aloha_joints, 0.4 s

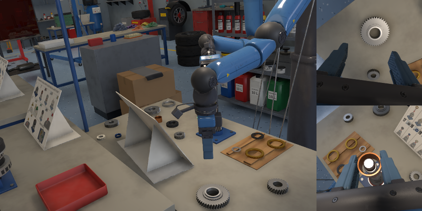R joints -8 -13 120 44 -83 120, 400 -14 289, 23 73 -64, 95 -30 0, 41. L joints 19 46 38 0 -84 138, 647 409 219, 0 0 -100, -40 -92 0, 78. Torso joints 831. Base. Camera 987 1132 695, -24 -90 -37, -95 30 -11
[0.328, 0.803, 0.672, 0.001, -1.473, 2.402, 0.83, -0.141, -0.219, 2.094, 0.772, -1.447, 2.092, 0.44, 0.831, 0.000, 0.000, 0.000]

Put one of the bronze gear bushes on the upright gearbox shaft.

[0.328, 0.802, 0.673, 0.001, -1.473, 2.402, 0.83, -0.142, -0.237, 1.870, 0.807, -1.275, 1.919, 0.31, 0.831, 0.000, 0.000, -0.001]
